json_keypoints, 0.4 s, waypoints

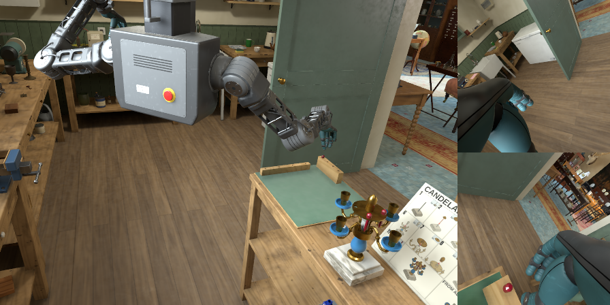R 643 -491 139, -5 -17 -99, 96 -26 0, 25, tips 15 27 124, 24 66 125, 7 67 125, -10 41 66. L 325 501 572, 0 0 -100, -100 0 0, 96, tips 15 12 123, 21 -106 124, 4 -106 125, -13 -107 122. Base. Camera -964 -666 861, 81 36 -46, 43 -90 6
{"right": {"points": [648.9, -470.9, 257.5, 621.8, -484.9, 139.3, 664.9, -496.7, 139.2], "thumb": [15.1, 27.0, 124.3], "index": [24.1, 66.3, 124.9], "middle": [6.6, 66.8, 124.8], "ring": [-9.8, 40.6, 66.1]}, "left": {"points": [324.9, 500.8, 691.6, 266.9, 501.0, 571.6, 382.9, 500.9, 571.6], "thumb": [15.0, 12.0, 123.1], "index": [21.1, -105.7, 124.2], "middle": [4.0, -106.2, 125.3], "ring": [-12.6, -106.9, 121.5]}, "base": [0.0, 0.0, 0.000]}

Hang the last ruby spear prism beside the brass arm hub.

{"right": {"points": [654.8, -465.7, 204.7, 627.6, -478.7, 86.4, 670.7, -490.5, 86.3], "thumb": [15.1, 27.3, 124.3], "ring": [-9.9, 40.5, 65.3]}, "left": {"points": [324.9, 501.0, 691.9, 266.8, 501.1, 572.0, 382.8, 501.1, 571.9]}}
